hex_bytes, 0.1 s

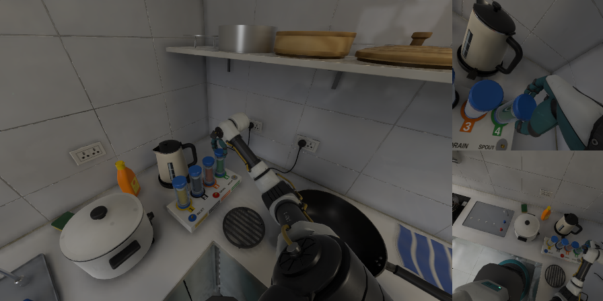R -20 465 638, 2 100 2, -62 0 79, 57, tips 15 11 124, 23 83 126, 6 83 126, -10 40 65, -22 39 58. Base. Head -45 34. Camera 1465, 1 58 81, 100 -2 0

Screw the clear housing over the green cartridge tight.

8008008007FB8045C7691800800800800800800800800800800800800800800800800800800800800
